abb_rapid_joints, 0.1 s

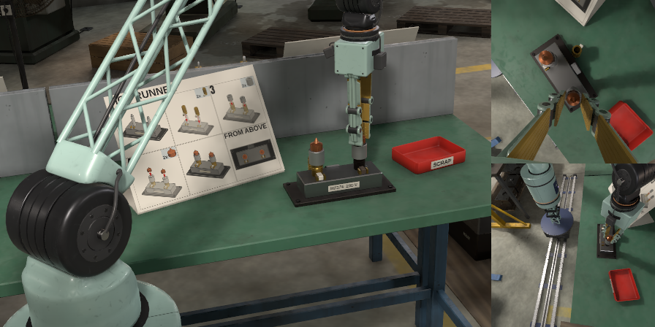R joints 51 44 86 0 50 82, 584 -676 999, 0 0 -100, 74 -67 0, 38. Torso joints 144. Camera -969 -82 1691, 89 -17 -42, -22 -97 -7
MoveAbsJ [50.6,44.2,85.9,0.0,49.8,81.6], vmax, fine, tool0;
g_MoveTo 38.1;
Set_torso [144.0];

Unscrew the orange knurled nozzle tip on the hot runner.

MoveAbsJ [50.6,44.2,86.1,-0.1,49.7,95.1], vmax, fine, tool0;
g_MoveTo 25.2;
